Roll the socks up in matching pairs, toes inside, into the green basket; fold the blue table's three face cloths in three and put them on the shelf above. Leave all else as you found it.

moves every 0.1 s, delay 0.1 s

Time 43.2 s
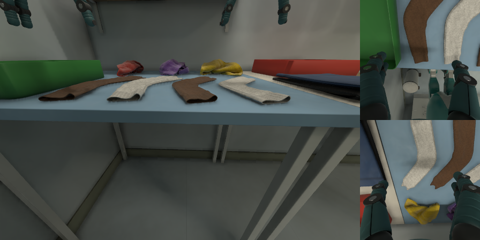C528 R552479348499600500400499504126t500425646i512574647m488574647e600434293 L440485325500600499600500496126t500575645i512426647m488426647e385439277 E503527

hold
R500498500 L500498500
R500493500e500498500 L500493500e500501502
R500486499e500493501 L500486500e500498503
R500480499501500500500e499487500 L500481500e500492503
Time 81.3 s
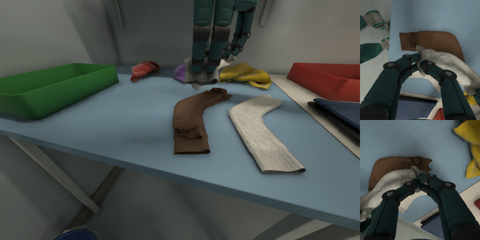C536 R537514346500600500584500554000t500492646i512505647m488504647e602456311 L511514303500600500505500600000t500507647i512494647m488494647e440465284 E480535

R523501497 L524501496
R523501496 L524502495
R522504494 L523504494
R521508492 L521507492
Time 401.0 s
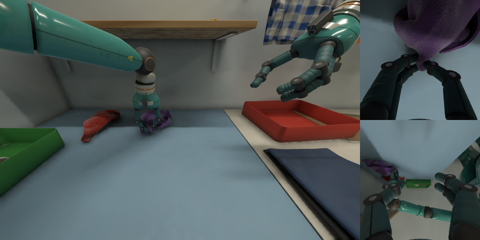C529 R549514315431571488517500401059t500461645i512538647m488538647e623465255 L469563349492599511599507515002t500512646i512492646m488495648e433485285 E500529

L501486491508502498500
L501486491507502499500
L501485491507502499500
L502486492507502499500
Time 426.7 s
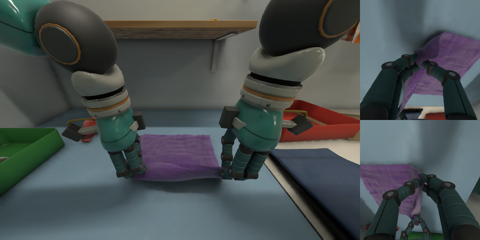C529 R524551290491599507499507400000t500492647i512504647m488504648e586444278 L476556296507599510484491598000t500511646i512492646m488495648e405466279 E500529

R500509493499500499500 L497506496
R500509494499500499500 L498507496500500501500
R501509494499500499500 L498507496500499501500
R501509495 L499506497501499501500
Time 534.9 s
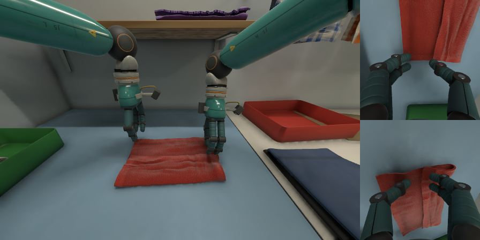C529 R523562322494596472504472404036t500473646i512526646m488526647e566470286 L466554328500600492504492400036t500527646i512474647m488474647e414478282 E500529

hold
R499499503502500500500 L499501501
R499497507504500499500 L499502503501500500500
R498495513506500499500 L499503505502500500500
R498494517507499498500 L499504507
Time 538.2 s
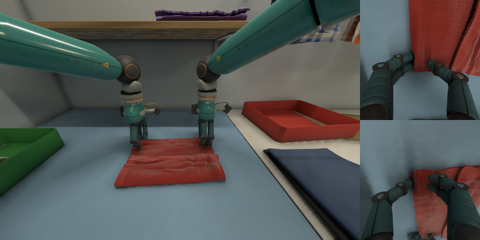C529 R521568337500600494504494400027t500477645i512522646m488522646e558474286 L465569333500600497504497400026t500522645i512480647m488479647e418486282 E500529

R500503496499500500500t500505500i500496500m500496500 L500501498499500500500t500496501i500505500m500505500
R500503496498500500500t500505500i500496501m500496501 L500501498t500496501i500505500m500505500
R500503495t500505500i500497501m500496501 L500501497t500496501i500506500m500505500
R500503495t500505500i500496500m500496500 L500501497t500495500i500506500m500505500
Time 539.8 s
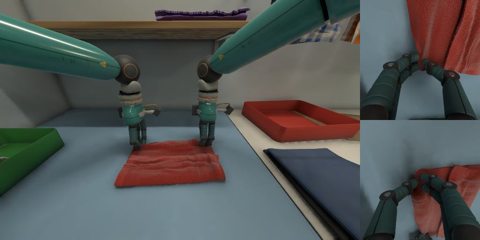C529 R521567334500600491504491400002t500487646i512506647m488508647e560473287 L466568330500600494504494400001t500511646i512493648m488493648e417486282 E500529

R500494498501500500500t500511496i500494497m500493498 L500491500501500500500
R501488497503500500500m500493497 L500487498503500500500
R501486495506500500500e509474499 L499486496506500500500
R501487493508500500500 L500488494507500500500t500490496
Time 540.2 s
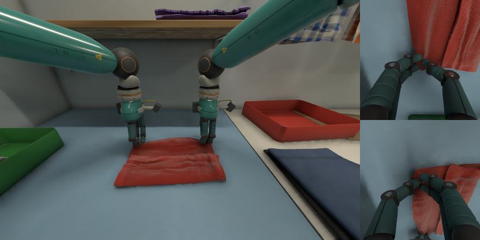C529 R521563333500600495504495400000t500491646i512507647m488506646e562468286 L466564329500600497504498400000t500511646i512496647m488494648e415484281 E500529

R500488492509500501500m500494498 L500490493507500501500
R500489491508500501500 L500491492507500501500
R501490489508500501500 L500492491507500500500
R501490489508500500500 L500492490507500500500
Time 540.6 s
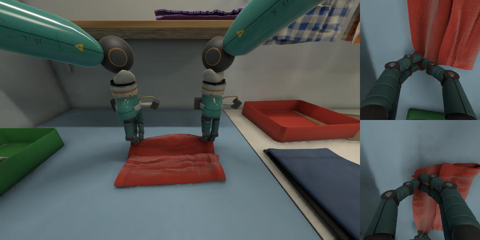C529 R522558329499600508504508400000t500490646i512506647m488505646e566456285 L466559326499600509504509400000t500510646i512496647m488493648e409479280 E500529

R501492488508500500500 L500494489508500500500
R500495486509500501500e501480496 L499497489508500501500t500490496
R500499484509500501500e504487497 L499500488508499501500e491495496
R501502484508500500500e506495498 L500501487508500500500m500509496
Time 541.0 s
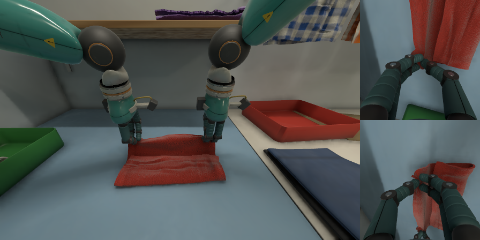C529 R522555324499598521504521402000t500491646i512506647m488505646e567446283 L465557322499598521504521402000t500509646i512499646m488493648e403477278 E500529

R501502485507500500500e507499498 L500500487508500500500
R500504485506500500500e505501499 L500503486507500501500
R500504486507500501500 L500503487506500501500
R500505486507500501500t500508496 L500504488506500500500
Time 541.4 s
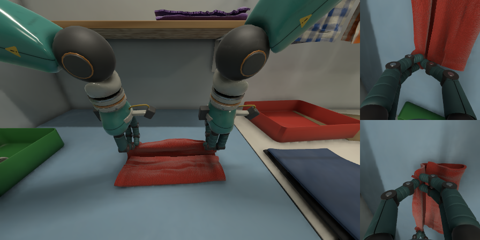C529 R522556318498595532504532405000t500491646i512506647m488505646e570445283 L465557316498595532504532405000t500509646i512499646m488493648e400476276 E500529

R500505485506500500500 L500504488507500500500
R500506486506500500500 L500505488506500501500
R500508487506500501500 L500507488505500501500
R501509488505501501500e500512503 L500508489505500500500
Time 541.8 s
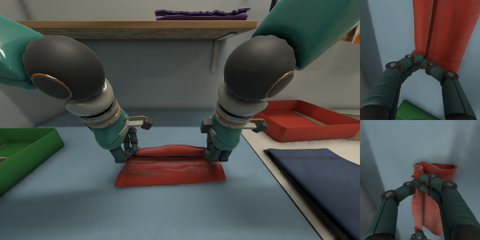C529 R522558312498591541504541409000t500492645i512506647m488505646e571448283 L465559311498591541504541409000t500509646i512499646m488493648e398479274 E500529

R501509489504501500500 L500508490505500500500
R500509491504500500500 L500507492504500500500
R500507494503500500500 L500505494503500500500
R500505495502500500500 L500505495
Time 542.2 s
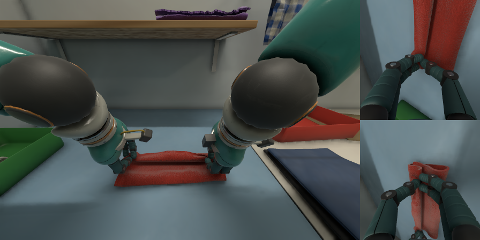C529 R522562308498588547503547412000t500492645i512506647m488504646e572453284 L465562308498588547504547412000t500509646i512499646m488493648e397482273 E500529

L500503498501500500500
hold
L500500500
hold
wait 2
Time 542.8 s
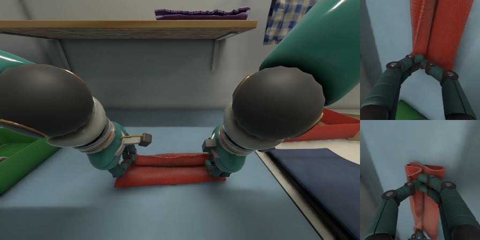C529 R522562307498588548503548412000t500495644i512503646m488503646e571455285 L465563307498588548504548413000t500508646i512500645m488492648e397484273 E500529

R500500498 L500499498499500500500
R501499496498500500500 L500499496498500500500
R501497493496500500500 L500497493497500500500
R500495491495500500500 L500495491495500500500
R500494491494499499500 L500494491494499500500
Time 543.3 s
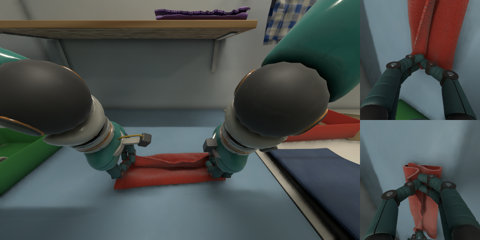C529 R522561304498589545503545411000t500495644i512503646m488503646e572452284 L465562304498589545504545411000t500508646i512500645m488492648e397482273 E500529

R500492493493498499500e497483497 L500493491492499500500
R500490494492497499500 L500491493491498499500
R500490495491497499500 L500490495491496499500
R500491497491496499500 L500491497492495499500
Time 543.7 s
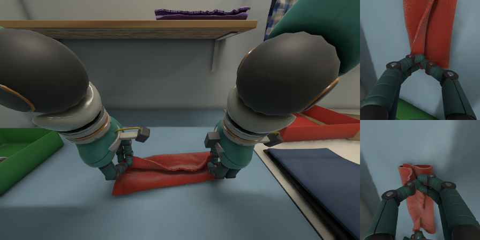C529 R522558301498593536506536407000t500495644i512503646m488503646e571447283 L465559301498593536506536407000t500508646i512500645m488492648e396479273 E500529

R500492499492496499500e504490496 L500492498492496499500
R500493500494497500500e507496498 L500493499494497499500
R499496500496498500500e507500499 L500496499496498500500
R499498500t500502500i500499500m500499500 L500499499
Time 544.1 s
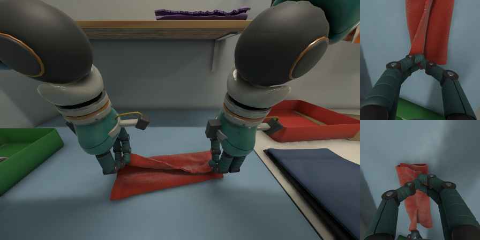C529 R522555300496597525512525404000t500495644i512503646m488503646e573443281 L465555300497597524512525404000t500508646i512500645m488493648e396477274 E500529

Rt500500501i500499500m500501500
R500501499m500499500
Rt500501500
hold
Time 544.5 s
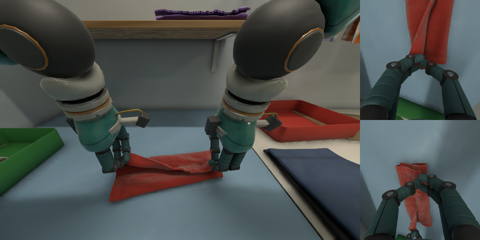C529 R522554300497597524512524404000t500494645i512504646m488504646e574442281 L465555300497597524512524404000t500509646i512500645m488493648e397476274 E500529

hold
Rt500502499 L500502500502500500500
L500504500504499500500
L500507500506499501500
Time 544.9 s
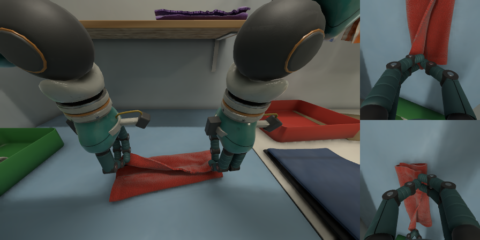C529 R522554300497597524512524404000t500494645i512504646m488504646e574442281 L465555300496596526513527404000t500508646i512500645m488492648e397477274 E500529

L499510500508499502500
L499511500509499502500
L500510500509499501500
L500510499508499501500
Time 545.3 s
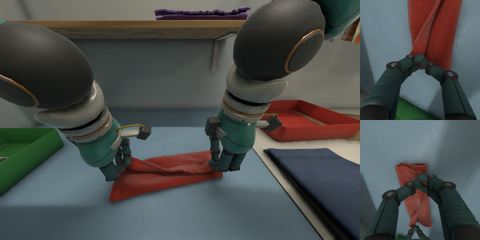C529 R522554300497597524512524404000t500494644i512504646m488504646e574442281 L465560300494592538513539409000t500508646i512500645m488492648e398481274 E500529

L499510498507499501500
L499508498505499501500
L500505499504499500500
hold
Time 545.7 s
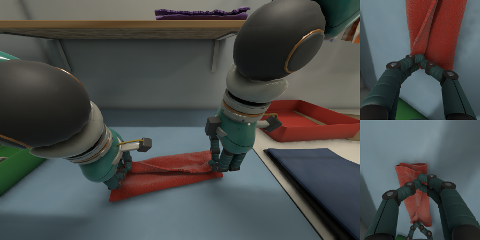C529 R522554300497597524512524404000t500494644i512504646m488504646e574442281 L465563300493589546514546413000t500508646i512500645m488492648e399486274 E500529

hold
hold
Rt500499500i500501500m500501500 L500499501498500500500t500494497i500499500m500507497
Rt500490501i500510501m500511501 L499497501495500500500t500505499i500488501m500496498
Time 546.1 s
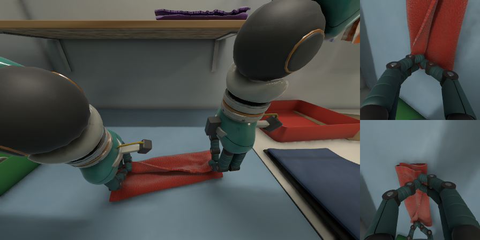C529 R522554300497597524512524404000t500494645i512504646m488504646e574442281 L465563300493589545514546412000t500508646i512500645m488492648e399485274 E500529

Rt500480501i500520500m500519500 L499496500495500499500t500517500i500477502m500483499
Rt500478501i500523500m500523500 L500497499495500499500t500521500i500480501m500479499
Rt500485500 L501497498495500499500t500517501i500480501m500483500
L501497499495500499500t500508500
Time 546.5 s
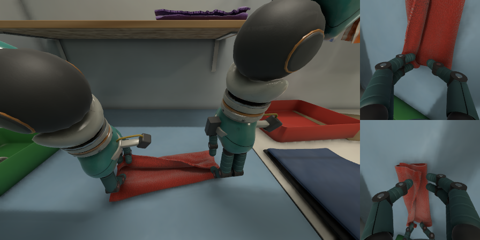C529 R522554300497597524512524404036t500472646i512526647m488525647e574442281 L465561299494592538515539409034t500527646i512478646m488474647e398483274 E500529

L500497499495500499500m500497500
L500497499495500499500i500497500
L500496499494500499500
L500496499494500499500
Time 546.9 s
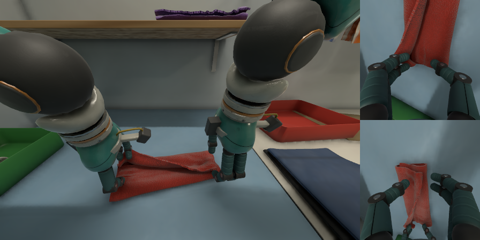C529 R522554300497597524512524404042t500470645i512529647m488529647e574442281 L465560298495595531515531406042t500530646i512471647m488471647e397481274 E500529

L500496498495500499500e500492501
L500496498495500499500
L500496498495500499500
L500496498495500499500
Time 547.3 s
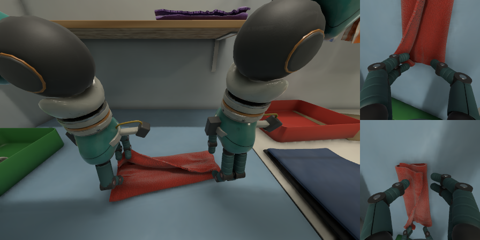C529 R522554300497597524512524404042t500470645i512529647m488529647e574442281 L465558297496597523516523404042t500530646i512471647m488471647e397478274 E500529

L501496497495500499500
L501496496495499499500
L500494497494498499500
L498492498494497499500
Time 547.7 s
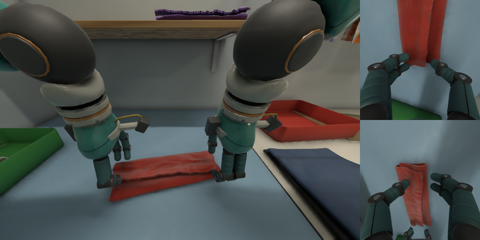C529 R522554300497597524512524404042t500470645i512529647m488529647e574442281 L465557296497599517517517403042t500530646i512471647m488471647e397477274 E500529

L499495499496498500500
hold
hold
hold
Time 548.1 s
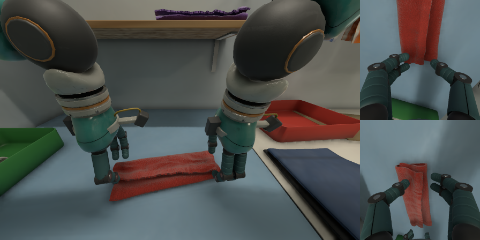C529 R522554300497597524512524404042t500470645i512529647m488529647e574442281 L465555296497599512519512403042t500530646i512471647m488471647e396475274 E500529

R501500501500497500500 L499500501500496499500
R502500501499493500500 L499500501499493499500
R502500502499489499500 L498500502498489499500
R503501503499486498500 L498500503497485498500
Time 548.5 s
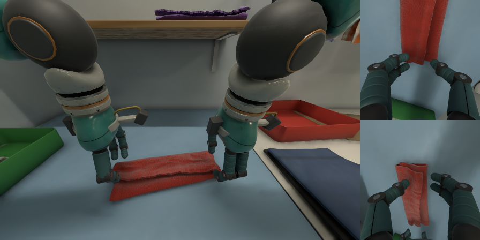C529 R522554300495597523519523405042t500470645i512529647m488529647e574442281 L465555296497599510526511404042t500530646i512471647m488471647e396476274 E500529

R503501504499484499500 L498501503498483498500
R502501504499484499500 L498501502498483498500
R502501504499484499500 L498501503498483498500
R502501504499483498500e508505500 L498501503498483498500
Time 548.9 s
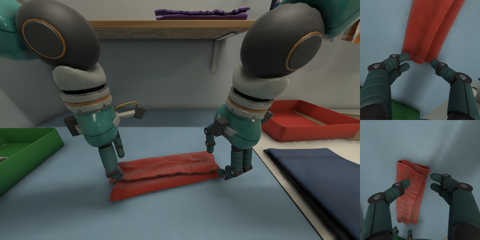C529 R523555302492598520541521412042t500470645i512529647m488529647e575441281 L464555297498600506550506414042t500530646i512471647m488471647e396477273 E500529

R502501504499483498500 L498501502498483498500
R502502504499484499500 L498502502499483498500
R501502505499484499500 L498501502499483497500
R500502504499483498500 L498502502499483497500
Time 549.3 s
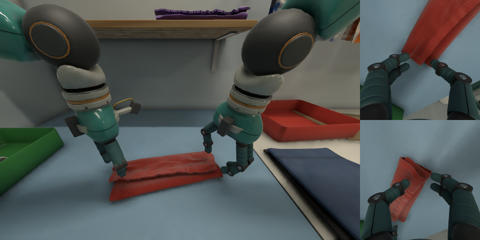C529 R524555304489598516562519424042t500470645i512529647m488529647e578442280 L463556298500600504570503429042t500530646i512471647m488471647e395478273 E500529

R500502504500483498500 L498502502499483497500
R500502505500483498500 L498502502499483498500
R500502505500483498500 L498501501499483498500
R499501504500483498500 L499501501500484497500
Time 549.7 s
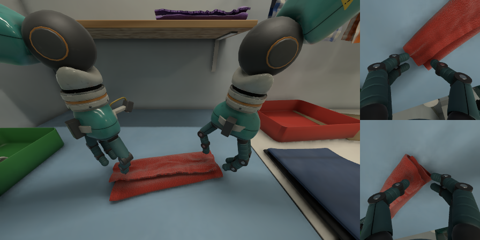C529 R524556306489599512580517443042t500470645i512529647m488529647e578444281 L462557299503600502586499450042t500530646i512471647m488471647e393480271 E500529

R499501504500483498500 L498502501500484497500
R499502505500482498500 L498503501500483497500e495500496
R499503505501483498500 L499502501501483497500
R499502505501483498500 L499502501501484497500
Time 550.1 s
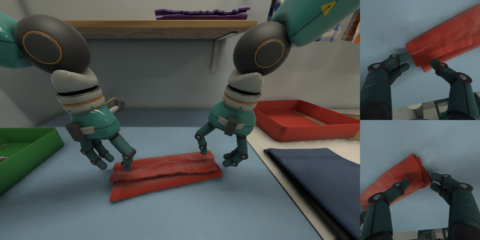C529 R524557308489599510593514465042t500470645i512529647m488529647e578446281 L462557299507600504596495473042t500530646i512471647m488471647e391481269 E500529

R498503505500483498500 L498503501500484497500
R498504505500483499500 L499504501500483498500
R499504505501483499500 L499505501501483498500
R499505504501483499500 L500506500501484498500
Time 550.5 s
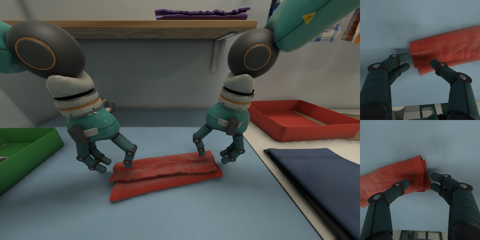C529 R523558310489599507599512490042t500470645i512529647m488529647e578449282 L461559300509599506600491498042t500530646i512471647m488471647e389482268 E500529

R499508504500484499500 L500508499500485499500
R499511504500486499500 L500510499500487499500
R500511503500490500500 L500511499500490500500
R500510502500494500500 L500510499500494500500
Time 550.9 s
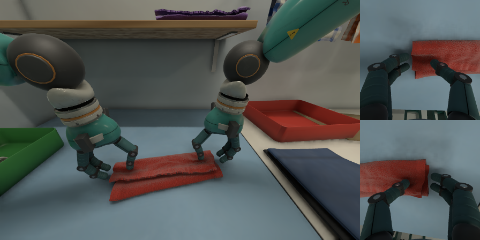C529 R522563311488599505598511514042t500470645i512529647m488529647e578455283 L461563299509599509597490521042t500530646i512471647m488471647e389487267 E500529

R500508500 L501508500500497500500
R500506500 L500506500
R500506500 L500506500
R500506500 L500506500
